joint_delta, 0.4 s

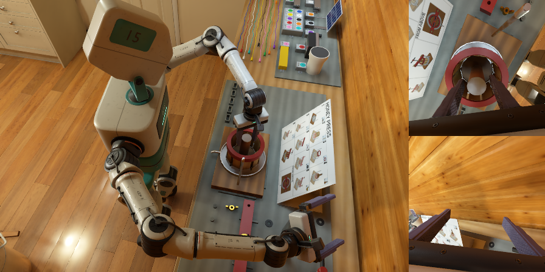R joints 118 54 -128 62 -9 34 -30, 732 -358 339, 79 51 -34, 26 -78 -57, 128. L joints 120 7 -116 79 -56 78 -4, 482 16 198, 0 1 -100, -90 -43 0, 62. Torso joints 399. Base. Camera 365 -685 1178, -5 58 -81, 100 9 0

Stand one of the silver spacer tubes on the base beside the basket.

R512460470395369701356500 B500500500
